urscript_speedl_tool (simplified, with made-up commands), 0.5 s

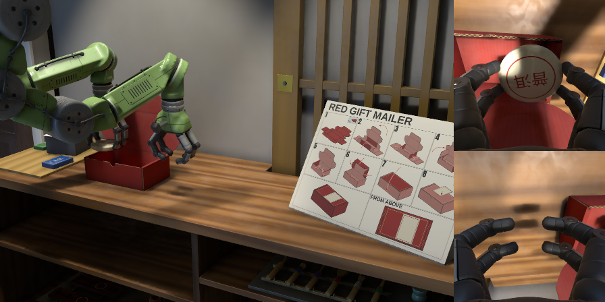R -152 470 1381, -3 99 10, -89 -7 45, 32, tips 18 -24 130, 18 23 130, -18 24 131, -18 -23 130. L -370 460 1532, -2 100 0, -89 -1 45, 78, tips 19 49 147, 18 -45 147, -18 -43 147, -18 48 146. Base. Camera 572, 0 31 95, 100 2 0

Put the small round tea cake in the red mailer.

right: speedl(in_tool([0.000, -0.002, 0.001, 0.00, 0.00, 0.00]), a=5)
right: rq_move(191)
right: set_thumb([0.000, 0.000, 0.000])
right: set_index([0.000, 0.000, 0.000])
right: set_middle([0.000, 0.000, 0.000])
right: set_ring([0.000, 0.000, 0.000])
left: speedl(in_tool([-0.006, -0.101, 0.002, 0.00, 0.00, 0.00]), a=5)
left: rq_move(128)
left: set_thumb([0.000, 0.000, 0.000])
left: set_index([0.000, 0.000, 0.000])
left: set_middle([0.000, 0.000, 0.000])
left: set_ring([0.000, 0.000, 0.000])
set_base([0.000, 0.000, 0.000])
